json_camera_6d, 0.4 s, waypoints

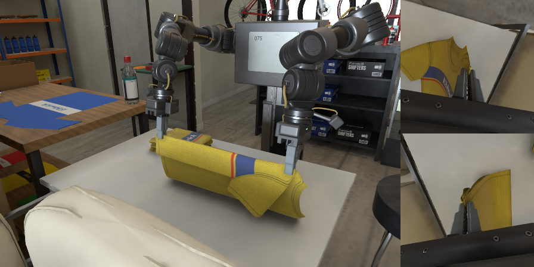R -128 4 966, -7 97 25, 57 -16 80, 4. L 224 88 725, -7 97 24, -58 16 -80, 4. Base. Camera 560, -3 -93 -37
{"right": {"position": [-0.128, 0.004, 0.966], "rotation": [-0.819, -0.195, 0.540, 0.570, -0.164, 0.805], "gripper": 0.004}, "left": {"position": [0.224, 0.088, 0.725], "rotation": [0.814, 0.191, -0.548, -0.577, 0.160, -0.801], "gripper": 0.004}, "base": [0.000, 0.000, 0.000]}

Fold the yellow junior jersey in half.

{"right": {"position": [-0.137, -0.045, 0.934], "rotation": [-0.819, -0.195, 0.540, 0.560, -0.069, 0.825], "gripper": 0.005}, "left": {"position": [0.214, 0.039, 0.694], "rotation": [0.814, 0.193, -0.548, -0.568, 0.067, -0.820], "gripper": 0.002}, "base": [0.000, 0.000, 0.000]}
